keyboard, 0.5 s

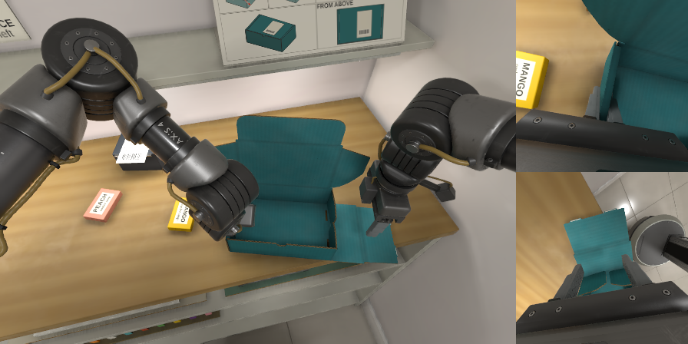R 233 519 286, -2 100 1, -11 0 -99, 70. L -67 585 327, 5 88 47, 100 0 -9, 9. Base. Camera 1471, -1 79 62, 100 2 0

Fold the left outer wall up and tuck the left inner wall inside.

R> d45 f30 s4 q1 l1 L> a27 s2 q1 x3
